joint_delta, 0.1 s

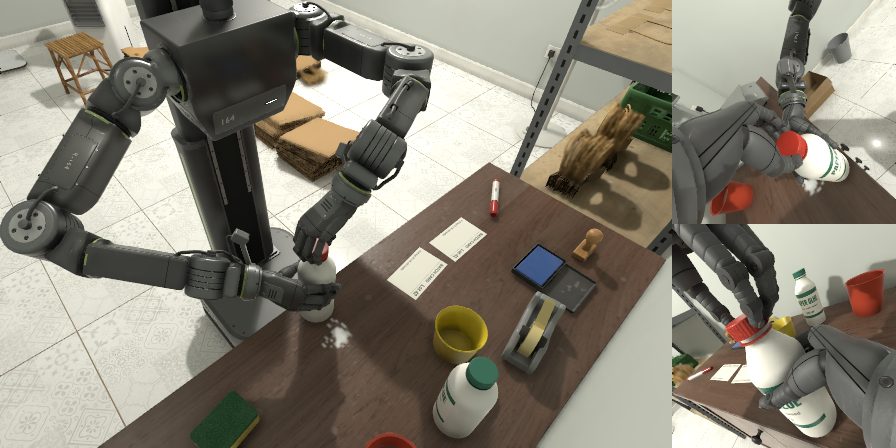R joints 34 61 -54 109 -75 16 -148, 510 -129 911, -2 93 -38, 100 2 0, 67, tips 13 0 106, 17 83 106, 3 75 106, -10 76 102, -24 78 91. L joints 91 7 -86 71 113 -62 -41, 510 -129 993, 1 -3 -100, 16 99 -3, 31, tips 16 -18 104, 18 -63 105, 4 -62 105, -10 -57 102, -23 -59 92. Torso joints 682. Camera 862 -411 1536, -50 46 -73, 67 74 1

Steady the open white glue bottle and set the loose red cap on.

R500501501502499501501485t498529499i500490501m500489499r501493500l500500500 L490446521380578384283485t499482495i498511498m501506499r500500500l500499500 T499
